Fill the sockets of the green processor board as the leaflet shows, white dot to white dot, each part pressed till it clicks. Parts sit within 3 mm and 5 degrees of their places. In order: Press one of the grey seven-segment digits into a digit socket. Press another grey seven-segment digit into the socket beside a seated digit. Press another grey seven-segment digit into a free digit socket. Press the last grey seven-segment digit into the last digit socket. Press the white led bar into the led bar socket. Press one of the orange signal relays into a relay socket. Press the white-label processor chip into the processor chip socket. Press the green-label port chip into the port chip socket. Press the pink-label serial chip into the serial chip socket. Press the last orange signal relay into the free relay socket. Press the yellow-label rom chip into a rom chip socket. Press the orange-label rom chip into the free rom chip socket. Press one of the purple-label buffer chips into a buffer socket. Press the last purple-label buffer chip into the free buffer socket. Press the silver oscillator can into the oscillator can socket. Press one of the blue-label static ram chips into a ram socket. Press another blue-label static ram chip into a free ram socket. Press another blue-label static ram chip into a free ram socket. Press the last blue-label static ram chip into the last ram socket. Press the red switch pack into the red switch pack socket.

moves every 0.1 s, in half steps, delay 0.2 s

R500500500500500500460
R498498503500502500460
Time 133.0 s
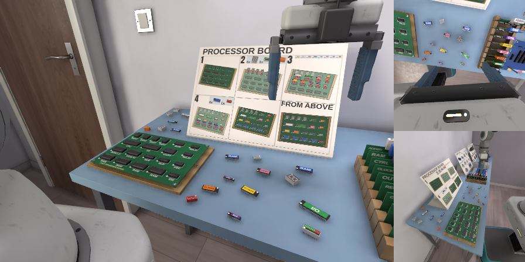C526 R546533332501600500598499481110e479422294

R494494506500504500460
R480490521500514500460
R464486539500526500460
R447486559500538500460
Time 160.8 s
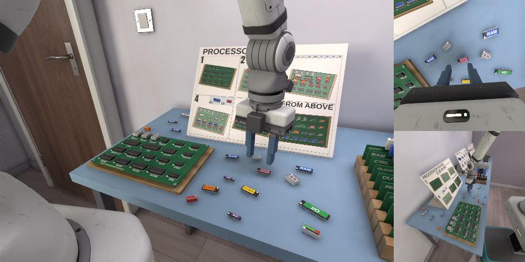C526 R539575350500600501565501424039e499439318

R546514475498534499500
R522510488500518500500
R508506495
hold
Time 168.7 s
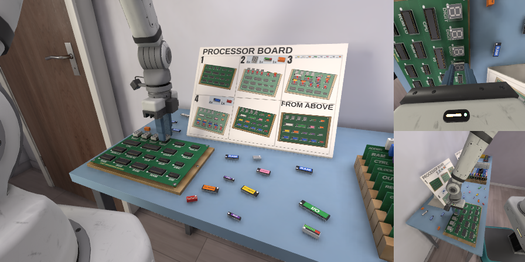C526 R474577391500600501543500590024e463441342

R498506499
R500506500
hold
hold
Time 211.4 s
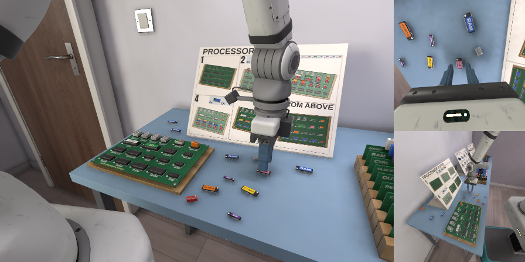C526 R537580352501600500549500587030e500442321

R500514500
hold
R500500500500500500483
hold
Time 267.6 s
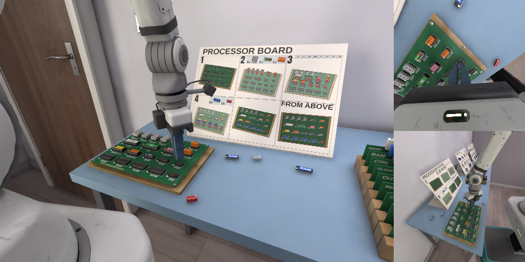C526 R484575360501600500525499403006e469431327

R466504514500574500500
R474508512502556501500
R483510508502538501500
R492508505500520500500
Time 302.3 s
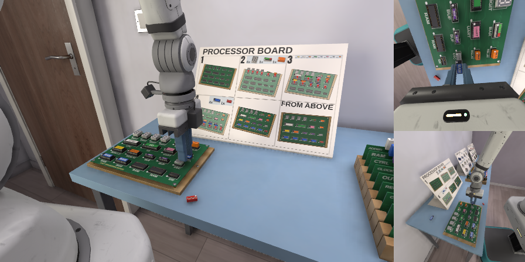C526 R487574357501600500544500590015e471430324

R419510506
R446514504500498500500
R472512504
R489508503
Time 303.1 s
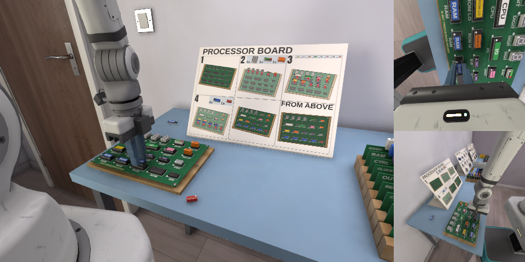C526 R461577359501600500543500590015e457431329

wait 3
R500502500
R498506499500502500500
R497506501
R497506501
R497506501
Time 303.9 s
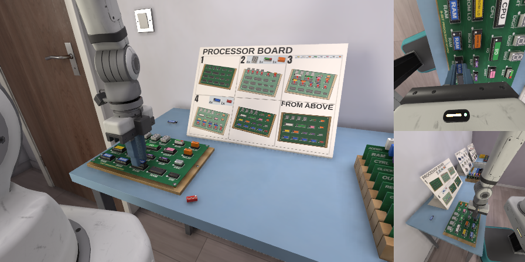C526 R461578359501600500544499590015e457431329

R499506502
R500506500
R501504498
hold
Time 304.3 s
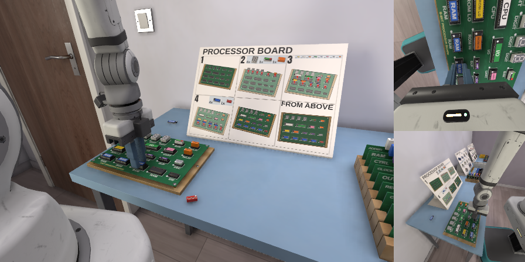C526 R461579359501600500544500590015e457432331

hold
R500510500
R500518500
R501524498
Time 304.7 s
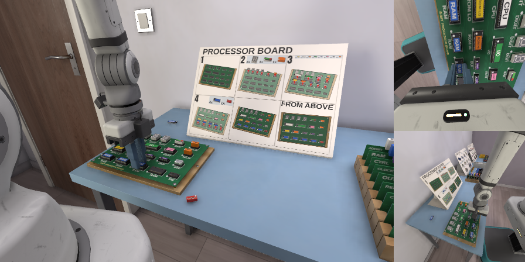C526 R461579359501600500544499590015e457432331

R501528498
R501530498
hold
hold
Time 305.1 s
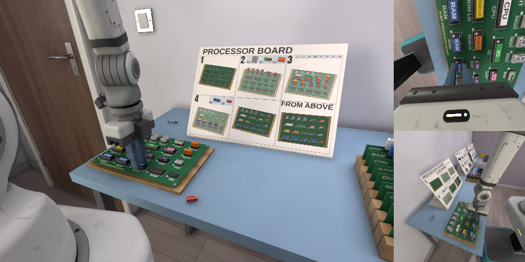C526 R461580359501600501544499590015e457433332

R501516498
R501504498498500499511
R501502498
hold
hold
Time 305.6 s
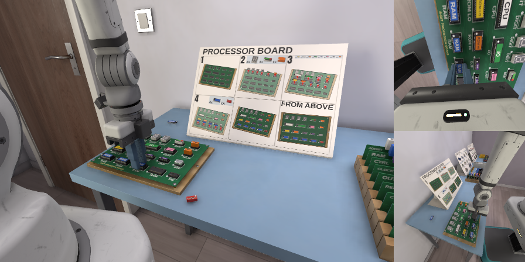C526 R461580359501600500544499590019e457433331

R500498500
R499490502500502500500
R500482504500504500500
R503470514500516500500
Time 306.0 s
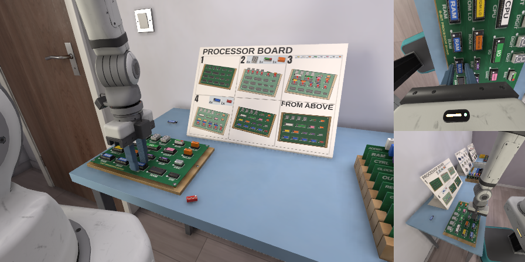C526 R461579359501600500544500590026e457432331

R506464528500532500504
R508474545500552500500
R510490560500568500500
R512498568500580500500
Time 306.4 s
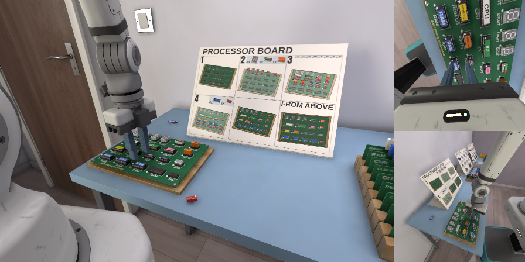C526 R462573363501600500559499581030e456430327

R512500571500584500500
R511500573501584498500
R513500574501584498500
R511500573503586499500
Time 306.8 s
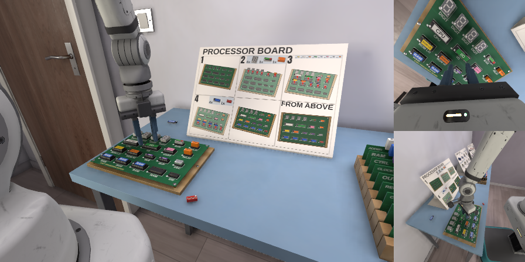C526 R465573380501600499596499527030e458434334

R511500573502586501500
R511500573502586501500
R513500574501586498500
R513500574501586498500
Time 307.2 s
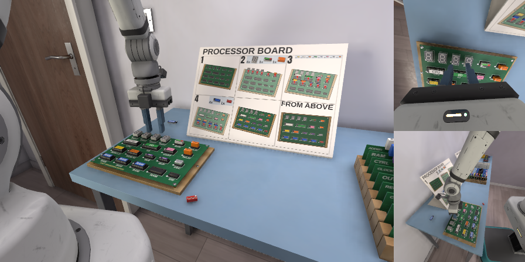C526 R467572396500600500593500464030e459440341

R510500575500584500500
R511500573502584501500
R513500574503586499500
R513500574501586498500
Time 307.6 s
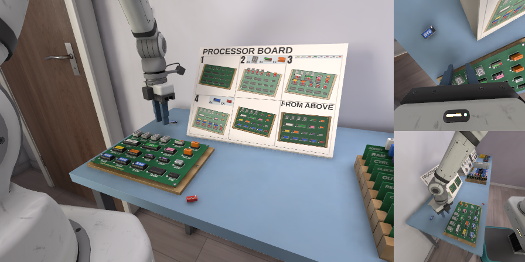C526 R470572412500600500554499416030e460447349

R511502573500584500500
R511504570501580498500
R511508566501576498500
R509518550503558499500
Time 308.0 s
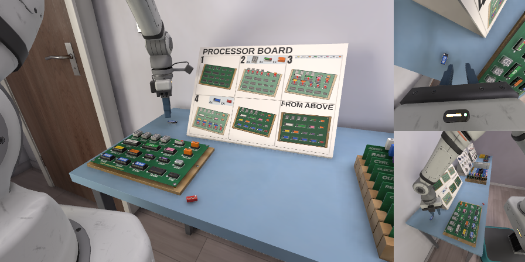C526 R473573428501600499494499400030e461456357

R505526534502540501500
R502522515502522501500
R501514506
hold
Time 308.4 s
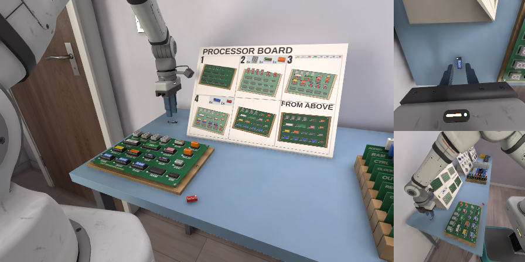C526 R474577436500600500462500407030e462464362

hold
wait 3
R498508499
R497518498500498500500
R495524497498496499500
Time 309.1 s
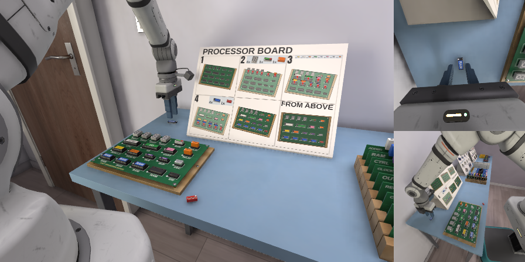C526 R474578436500600500462500407030e463464362

R495522497
R497516498500498500500
R500512500
hold
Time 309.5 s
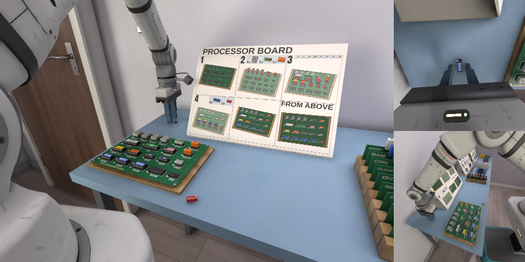C526 R473583435501600499464500407030e462467364

R500502500500500500483
hold
hold
hold
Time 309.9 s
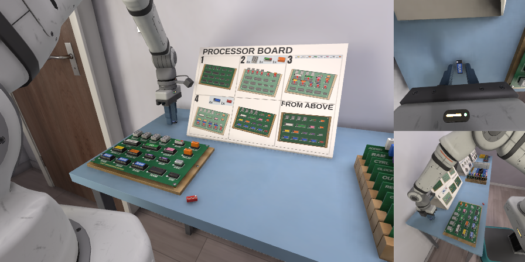C526 R473584435501600500464500407026e462467364

hold
R500492500
R499482497500498500500
R498464487500486500500
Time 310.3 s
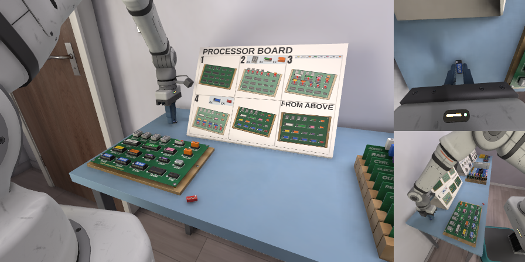C526 R473584435501600500464500407015e462467364

R500448474500472500492
R501448453500452500492
R502460436500434500492
R501478426500422500500
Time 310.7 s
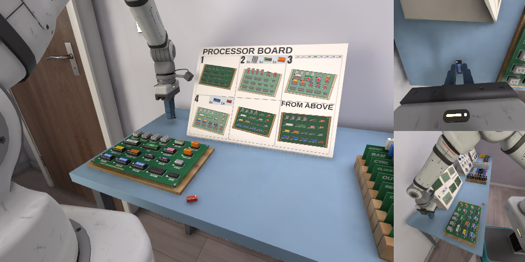C526 R473575432501600500479500402015e462458358

R502490421499418502500
R501498418497414501500
R501500418498414499500
R500500420500414500500
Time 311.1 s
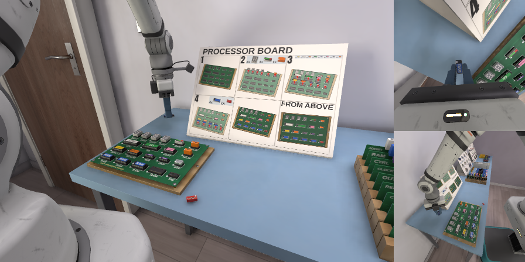C526 R473571418501600501528500404015e462449351

R500498420499414502500
R501498418497414501500
R501500418498414499500
R502500421500414500500
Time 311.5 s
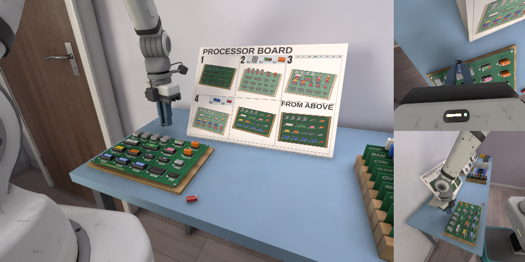C526 R473571398500600500585500447014e462439340

R502500421499414502500
R500498420497414501500
R500498420498414499500
R502500421500414500500
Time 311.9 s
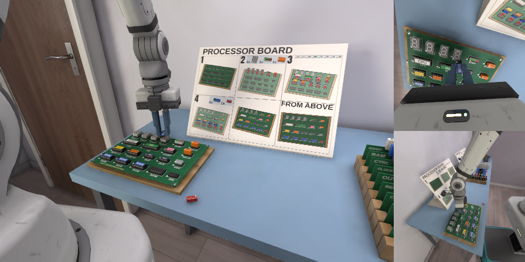C526 R474572381500600500600500508014e462433332

R502500421500416500500
R502504424498418499500
R501508430498424499500
R500518446499440502500
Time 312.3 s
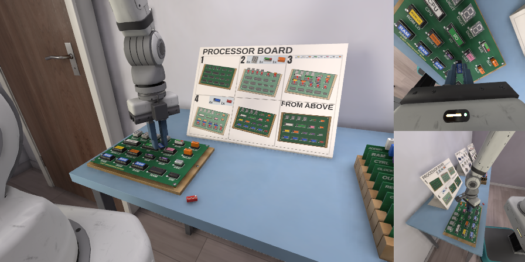C526 R474572363501600501576499565014e463429324

R499526464499460502500
R500522481500478500500
R500512493
R501506498
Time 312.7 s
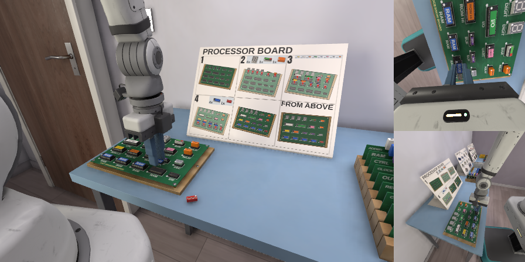C526 R474576353500600500545500589014e465430325

hold
hold
hold
hold
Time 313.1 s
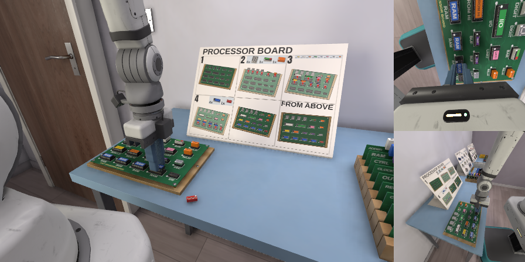C526 R474577353500600500543500590014e465430326

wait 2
R497502501
R496504502
R496506502
R497506501
R497506501
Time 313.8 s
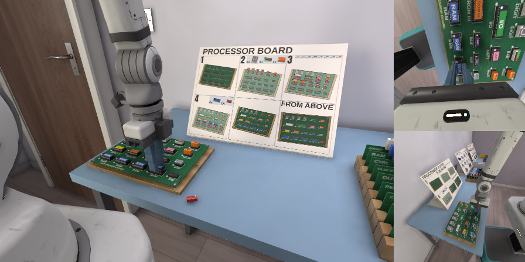C526 R473578353500600500543500590014e465431327

R497506501
R500504500
R500504500
R500504500
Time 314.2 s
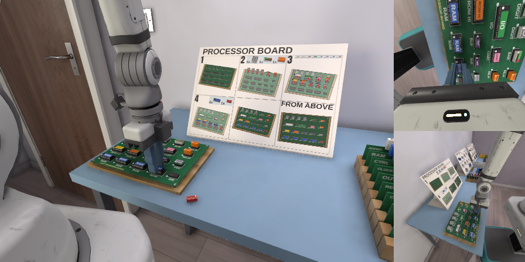C526 R473579353501600500543499590014e465431328

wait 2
R500510500
R500516500
R500522500
R500528500
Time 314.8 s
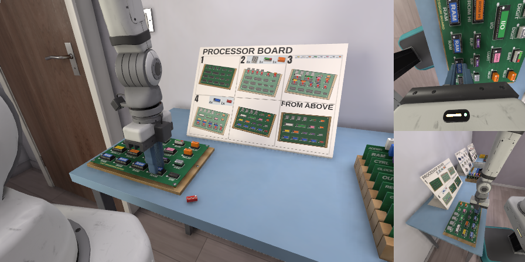C526 R473579353500600501543499590014e465432329

hold
R500528500
hold
hold
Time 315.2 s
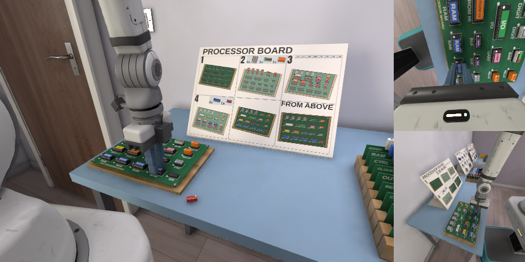C526 R473580353501600501543499590014e465432329

R500514500
R500504500497500501511
R500502500
hold
R500498500
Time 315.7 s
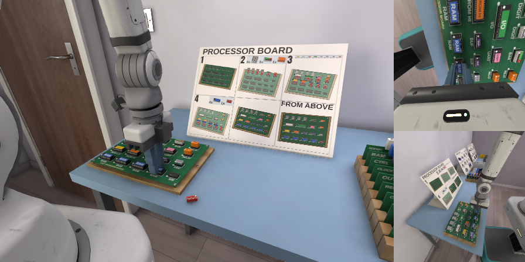C526 R473580353501600500543500590022e465432329

R500496500
R500492500
R503484499500498500500
R517466496500490500500
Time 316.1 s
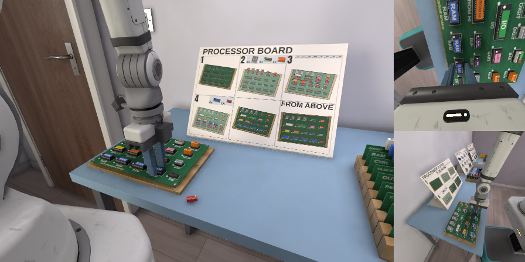C526 R473579353500600500543500590025e465432328

R530450493500482500500
R550450488500470500500
R562458487500462500500
R557478488500464500500
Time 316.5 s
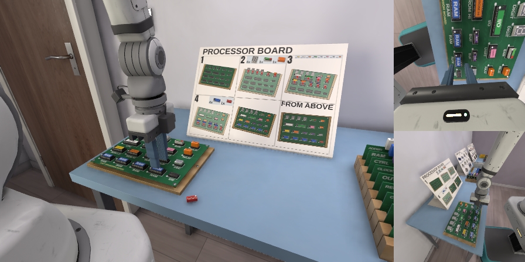C526 R478571352500600500534500594025e466426318

R543494491500472500500
R524502496500484500500
R510502499
hold
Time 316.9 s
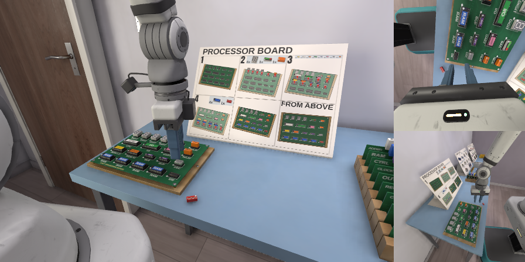C526 R489567350500600500511500599025e469425314

R500500500
hold
hold
B496500504
B486500514
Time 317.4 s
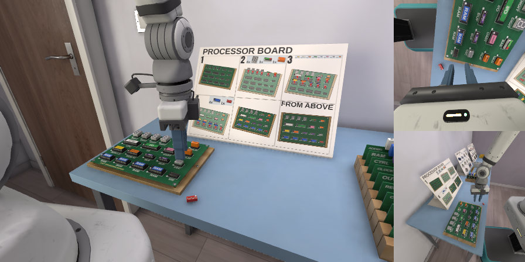C526 R489567350500600500510500599025e470425314

R499498497500498500500 B474499530
B464499545
R498500499 B459499554
B460499559
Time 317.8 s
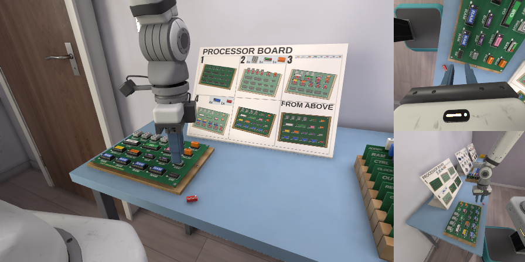C526 R485567343500600500506500600025e466425305

B467500556
B479500544
hold
hold
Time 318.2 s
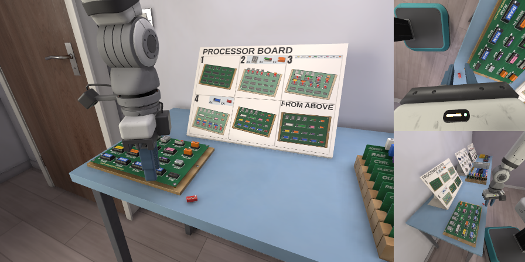C526 R475567332500600500497500600025e460425294

hold
R502498497
hold
hold
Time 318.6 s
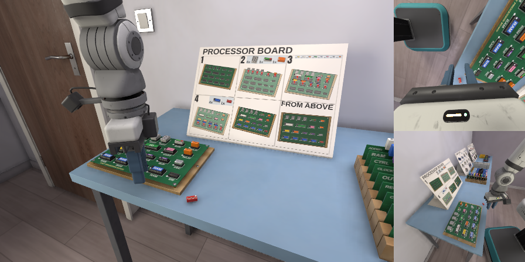C526 R471568332500600500492500600025e457425293

hold
R507498500 B500500500
R517496499500498500500
R539496501500496500500
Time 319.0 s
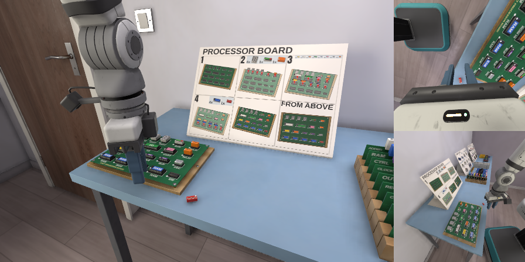C526 R471567331500600500492500600025e457425293

R561500500500494500497
R579514502500492500500
R585530503500492500500
R572544502500494500500
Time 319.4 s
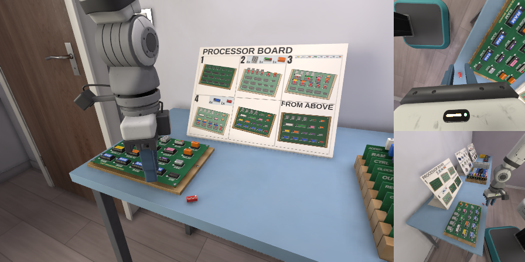C526 R481567331500600500489500599022e464427294

R549550500499496497500
R524538499
R507520500
R500508500
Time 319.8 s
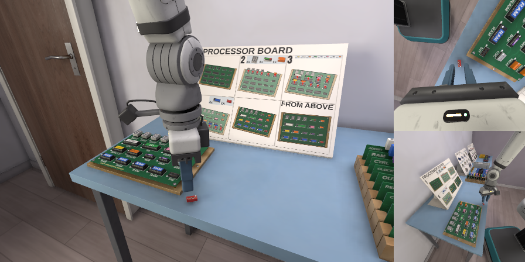C526 R493575332500600500485500599022e473432300

R500502500
hold
hold
hold
